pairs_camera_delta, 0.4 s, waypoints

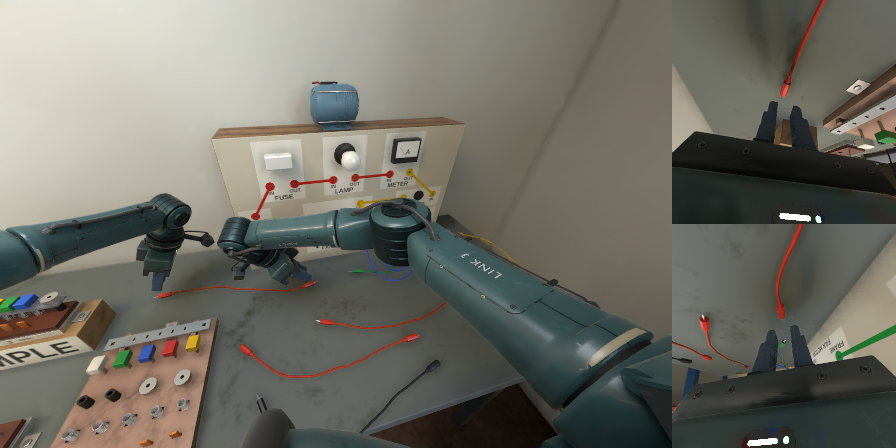R -83 127 580, 50 49 71, -50 -50 71, 19. L -440 144 556, -42 82 39, 34 54 -77, 19. Base. Head -14 35. Camera 495, 0 -82 -57

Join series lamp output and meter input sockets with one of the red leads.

R: position x=+5 y=+34 z=+29 rotation rx=-0.2 ry=+4.3 rz=+2.9 | L: position x=-2 y=+37 z=+29 rotation rx=+0.0 ry=+1.2 rz=+0.7 | base forward=+0 left=+0 turn_left=+0.0 | head pan=-0.1 tilt=+0.0
